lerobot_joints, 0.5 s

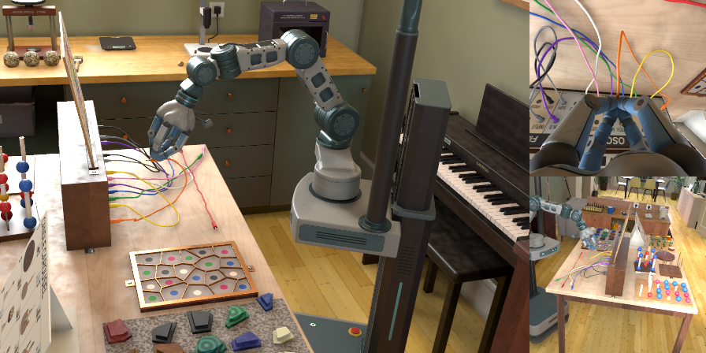R joints 80 -110 26 81 -4 44 -47, 564 124 155, 39 28 -88, 11 93 34, 3, tips 0 -12 159, 11 0 160, 0 10 159, -8 0 160. Torso joints 554. Base. Camera 37 1670 925, 12 -88 -45, -98 -17 7
{"j1.pos": 80.5, "j2.pos": -109.6, "j3.pos": 26.1, "j4.pos": 81.3, "j5.pos": -4.3, "j6.pos": 44.0, "j7.pos": -46.9, "grip.pos": 2, "thumb_x.pos": 0.0, "thumb_y.pos": -12.0, "thumb_z.pos": 159.1, "index_x.pos": 10.8, "index_y.pos": 0.0, "index_z.pos": 159.7, "middle_x.pos": 0.0, "middle_y.pos": 9.6, "middle_z.pos": 159.4, "ring_x.pos": -8.4, "ring_y.pos": 0.0, "ring_z.pos": 159.5, "t1.pos": 554.4, "forward.pos": 0.0, "left.pos": 0.0, "turn_left.pos": 0.0}

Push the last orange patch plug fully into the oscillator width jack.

{"j1.pos": 62.4, "j2.pos": -94.3, "j3.pos": 37.8, "j4.pos": 64.7, "j5.pos": 2.3, "j6.pos": 48.4, "j7.pos": -44.1, "grip.pos": 0, "thumb_x.pos": 0.0, "thumb_y.pos": 14.6, "thumb_z.pos": 141.5, "index_x.pos": -28.3, "index_y.pos": 0.0, "index_z.pos": 129.7, "middle_x.pos": 0.0, "middle_y.pos": -28.7, "middle_z.pos": 129.3, "ring_x.pos": 29.9, "ring_y.pos": 0.0, "ring_z.pos": 129.3, "t1.pos": 554.5, "forward.pos": 0.0, "left.pos": 0.0, "turn_left.pos": 0.0}
